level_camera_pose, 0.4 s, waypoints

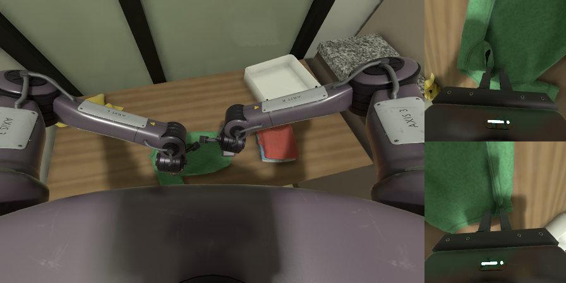R 56 645 312, -1 90 43, -3 -43 90, 18. L -157 644 241, -19 90 39, 40 43 -81, 18. Base. Head 0 64. Camera 672, 0 90 43, 100 0 0
R514661328499590543497457590018 L461661310481590539540543419018 B500500500 E500500

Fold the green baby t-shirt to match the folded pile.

R513652321498598522488478597024 L461653303490598519546522414024
